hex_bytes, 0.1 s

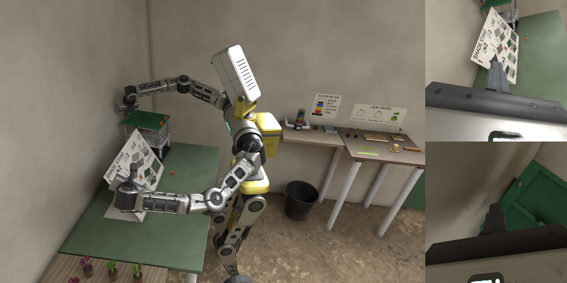R -467 798 1465, -33 85 40, 80 3 60, 0. L -269 712 789, -21 43 88, 87 49 -3, 0. Base. Camera 1073, 4 55 84, 100 -6 0

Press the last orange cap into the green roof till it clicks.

8227F77AC81080F807FFF800800800800800800FFF800800800
